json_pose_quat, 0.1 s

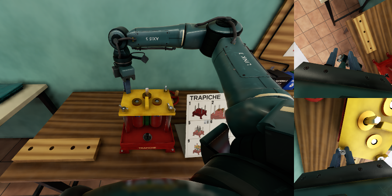R 492 -180 261, 0 0 -100, -100 9 0, 16. L 334 342 356, 25 8 -96, 34 -94 1, 34. Base. Head -32 40. Camera 102 -45 545, 66 -40 -64, -53 -85 0
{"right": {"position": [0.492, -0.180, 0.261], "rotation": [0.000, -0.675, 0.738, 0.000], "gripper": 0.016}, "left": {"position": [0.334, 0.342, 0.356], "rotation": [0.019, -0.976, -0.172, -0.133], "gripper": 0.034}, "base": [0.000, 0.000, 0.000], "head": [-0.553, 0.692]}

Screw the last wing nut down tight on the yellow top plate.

{"right": {"position": [0.492, -0.181, 0.261], "rotation": [-0.001, -0.477, 0.879, -0.001], "gripper": 0.007}, "left": {"position": [0.334, 0.342, 0.355]}}
